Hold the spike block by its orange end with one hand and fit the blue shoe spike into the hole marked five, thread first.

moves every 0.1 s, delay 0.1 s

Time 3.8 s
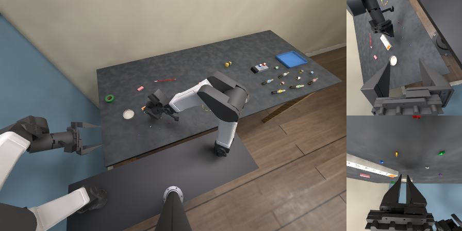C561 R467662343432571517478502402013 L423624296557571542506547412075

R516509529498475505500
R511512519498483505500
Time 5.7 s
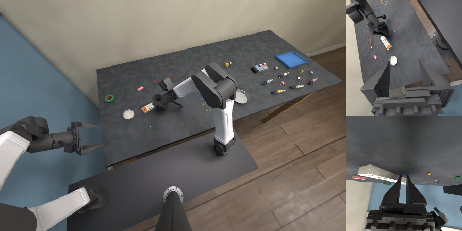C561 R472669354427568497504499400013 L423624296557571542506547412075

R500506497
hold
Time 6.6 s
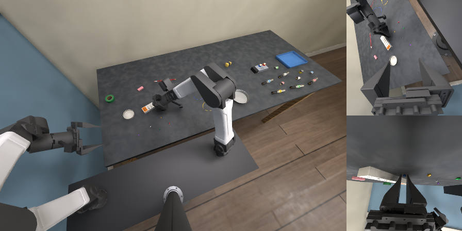C561 R471669354427568497504499400010 L422623297557571542505547412075

hold
R501504497499500499497
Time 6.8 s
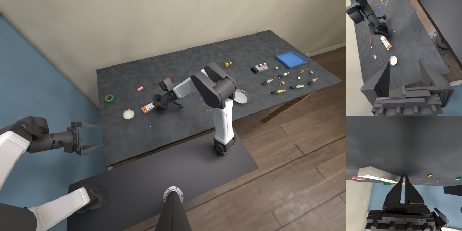C561 R471670354426567496504499400006 L423624296557571542506547412075

R501505497499500499500
R503505498
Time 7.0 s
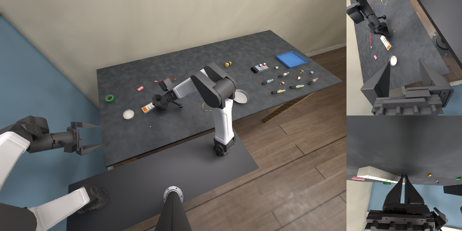C561 R471670354426567496505499400006 L423624296557571542506547412075

R503505498499500499507
R502505497
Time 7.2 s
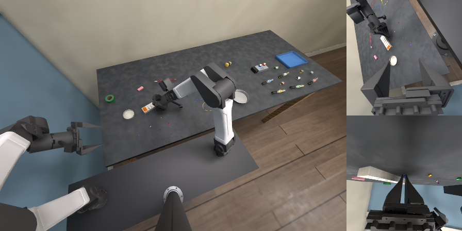C561 R471670354426567496504500400006 L423624296557571542506547412075

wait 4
R502495497
R502486497498501498500 L500500500500501501500
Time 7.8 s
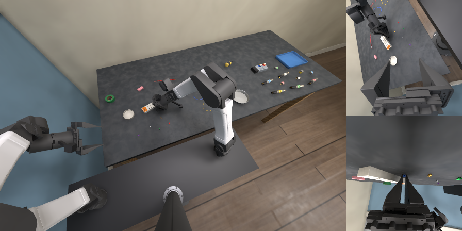C561 R471670354426567496505500400006 L423624296557571542506547412075

R502479499494505497500 L501501502503505503500
R500474503489511496500 L502503506506511507500
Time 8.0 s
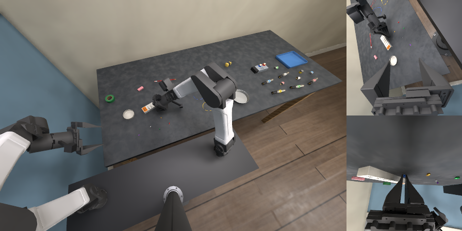C561 R472668353427569495504497400006 L423624296557571542505547412075

R498472507482520494500 L505507513510520513500
R499472510475528491500 L508512522514528518500
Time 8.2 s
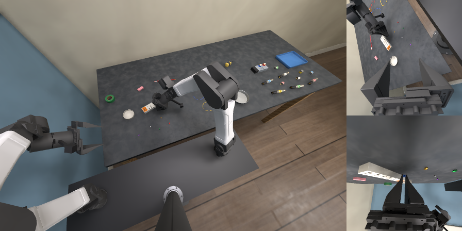C561 R472664353429570495497490401006 L424624297557572540497551414075

R500474514470535489500 L511516530518534520500
R501479516467539488500 L514520536520538522485
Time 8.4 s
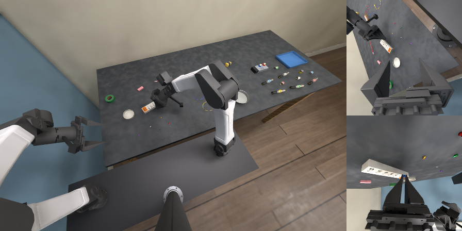C561 R472659355432573496479476405006 L425626301556574537477556421075

R502486516466542486500 L517522540521541522500
R503491515467543485500 L518524542521541522500
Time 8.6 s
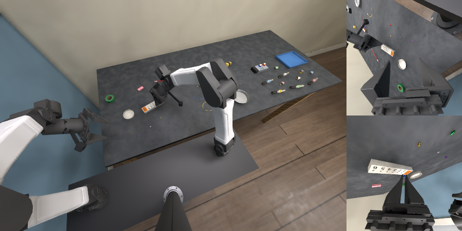C561 R472656358437577497456461419006 L428630307554577533453561436064

R503494516468544485500 L519524544521541521500
R503495517470545486500 L520525545521541521500
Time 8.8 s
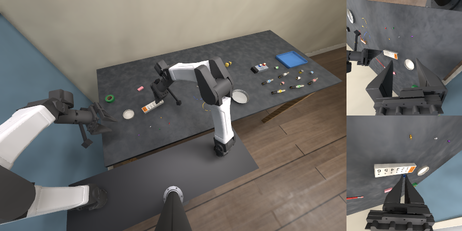C561 R472654360443582496434452442006 L431634314551580530432560458060

R503496517471545486500 L522526546522541520500
R502498517472546485500 L523528547522542519500
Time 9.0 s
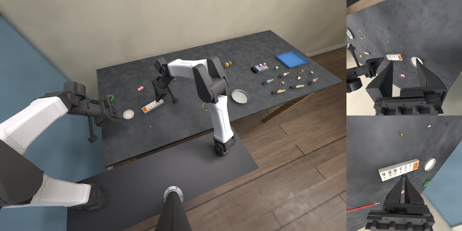C561 R473653363449586496418450471006 L434638322548583528418554483060

R502501517473547484500 L525530548522542519500
R502505517475547484500 L526531549522542518500
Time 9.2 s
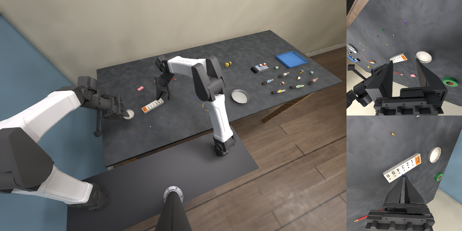C561 R473653366455589494410455502006 L438642330546584528411545511060

R503508515477546484500 L528533548521541517500
R503511514479545484500 L528533547520539516500
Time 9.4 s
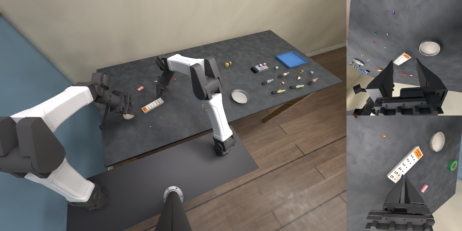C561 R473653368462592492412467533006 L442648338544586528413532538060

R503513512483539485500 L527531540518533514500
R502515510486533487500 L524528533515527511500
